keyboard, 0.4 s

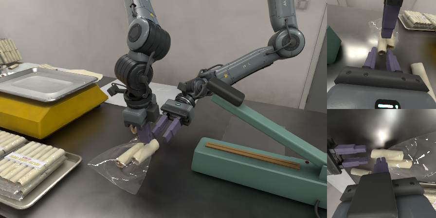R -46 373 593, 10 97 22, -40 24 -89, 2. L -3 394 641, -54 42 -73, -81 0 59, 31. Base. Camera 433, 0 43 90, 100 -1 0

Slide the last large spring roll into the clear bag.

R> x2 L> d11 r18 w53 i2 q1 l1
